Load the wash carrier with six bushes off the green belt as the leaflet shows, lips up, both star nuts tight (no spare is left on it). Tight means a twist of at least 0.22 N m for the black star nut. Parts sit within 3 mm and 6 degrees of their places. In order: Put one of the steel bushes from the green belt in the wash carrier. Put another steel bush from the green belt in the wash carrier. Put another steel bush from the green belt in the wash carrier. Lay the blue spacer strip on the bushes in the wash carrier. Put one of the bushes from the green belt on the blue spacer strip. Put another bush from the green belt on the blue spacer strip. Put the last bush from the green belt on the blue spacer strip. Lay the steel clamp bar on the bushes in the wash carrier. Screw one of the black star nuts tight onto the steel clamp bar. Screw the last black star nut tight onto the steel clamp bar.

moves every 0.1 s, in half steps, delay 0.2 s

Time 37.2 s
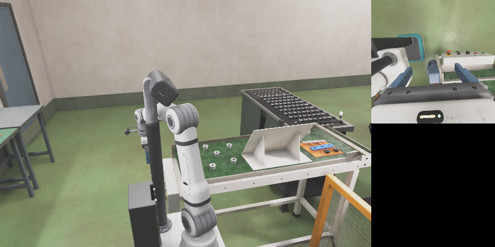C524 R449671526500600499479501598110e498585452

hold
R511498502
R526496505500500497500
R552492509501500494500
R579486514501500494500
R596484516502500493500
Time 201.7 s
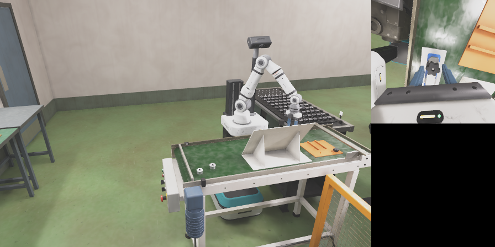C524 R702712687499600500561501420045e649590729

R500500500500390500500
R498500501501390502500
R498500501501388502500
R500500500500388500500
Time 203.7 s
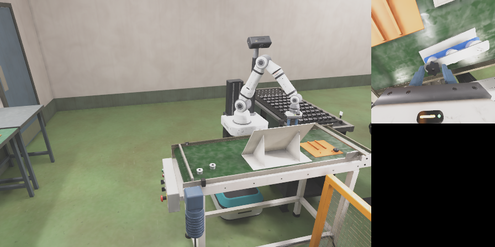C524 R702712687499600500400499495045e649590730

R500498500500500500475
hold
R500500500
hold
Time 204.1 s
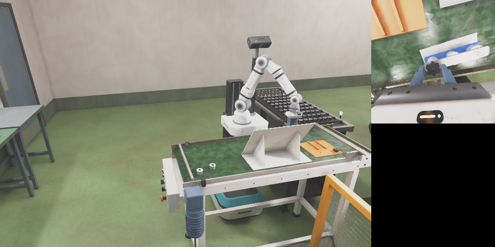C524 R702711687499600500400499491038e649590730

R500500500500508500500
R500500500500542500500
R500500500500580500500
R500500500500598500500
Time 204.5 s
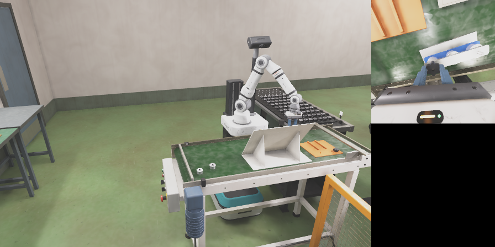C524 R702711687499600500400499497032e649590730

R500500500500600500500
R500500500500600500500
R500500500500600500500
R500500500500600500500
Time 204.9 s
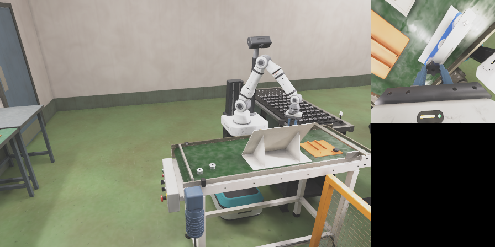C524 R702711687499600501423499564032e649590729

R500500500500602500500
R500500500500602500500
R500500500498600501500
R500500500498600501500
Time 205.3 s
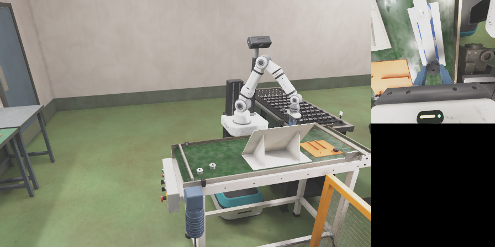C524 R702711687499600501489499599032e649590729

R500500500498600501500
R500500500498600501500
R500500500498600501500
R500500500498600501500
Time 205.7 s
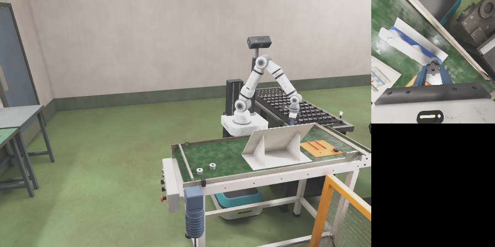C524 R702712687500600501552500585032e649590729

R500500500500600503500
R500500500501602502500
R500500500501602502500
R500500500501600502500
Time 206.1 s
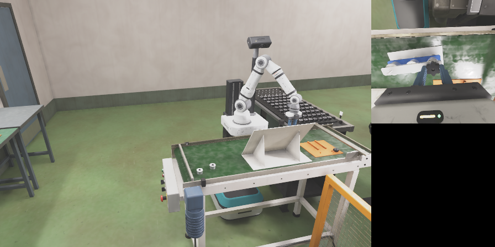C524 R702712687500600501599500517032e649590729

R500500500501600502500
R500500500501600502500
R500500500501598502500
R500500500501584502500
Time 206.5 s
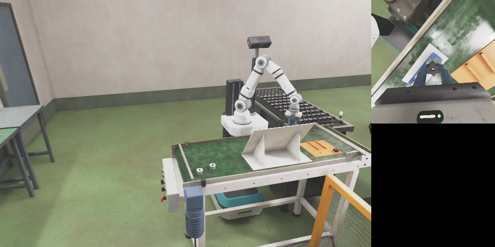C524 R702712687500600500588500452032e649590730

R500500500501564502500
R500500500501546502500
R500500500501532502500
R500500500501518502500
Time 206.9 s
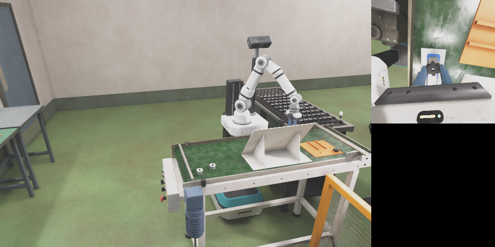C524 R702712687500600500540500409032e649590730

hold
hold
R500500500501502502514
hold
hold
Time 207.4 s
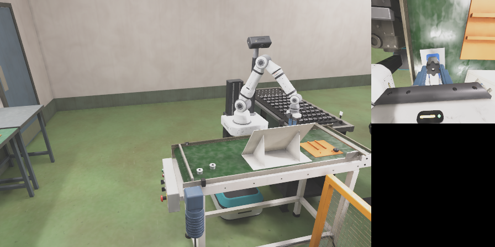C524 R702712687500600500531500405032e649590730

hold
hold
hold
R500498500
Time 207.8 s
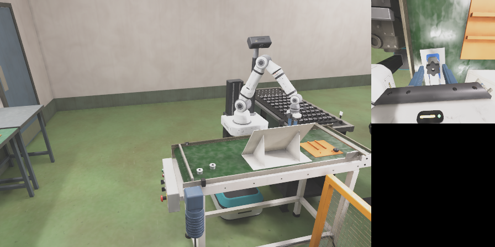C524 R702712687499600501530501405046e649590729

R500482500
R502468496500496500504
R521468477500472500500
R544476455500446500509
R561488438500428500500
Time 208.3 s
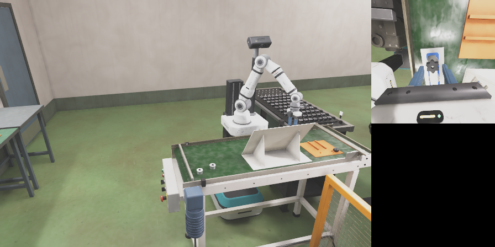C524 R702707686499600500534501406047e647589731

R567496429500418500500
R568500427500414500500
R568504427499414498500
R567508429499416498500
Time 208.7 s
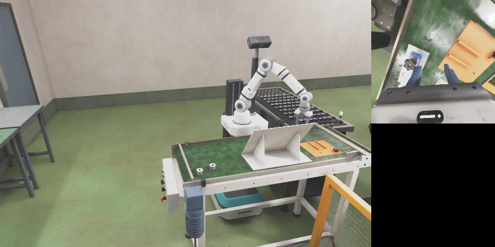C524 R716705672499600501579501438055e655594723

R567510429500416500500
R568516430500414500500
R568520430499414498500
R566524431499414498500
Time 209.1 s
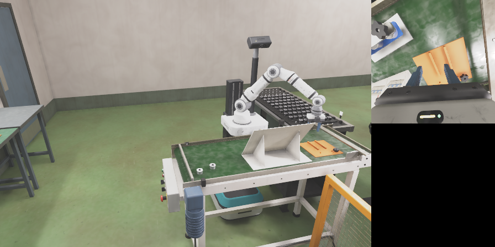C524 R731707656499600501600501498055e667604712

R566526431499414498500
R566526431499414498500
R565526433499416498500
R556522441497426500500
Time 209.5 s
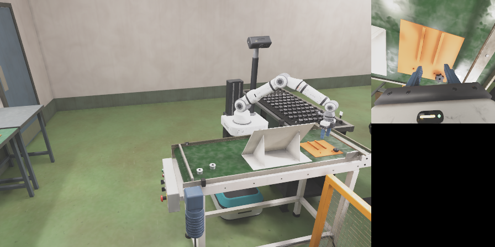C524 R745712641499600501581500559055e679620701

R548520450497440500500
R532512466499458498500
R519508479500474500500
R510502490499488498500
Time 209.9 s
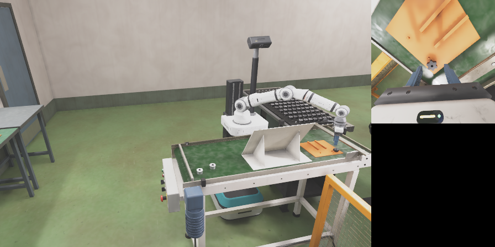C524 R757717629499600500541500591055e688641692

hold
hold
R498498501500500500500
hold
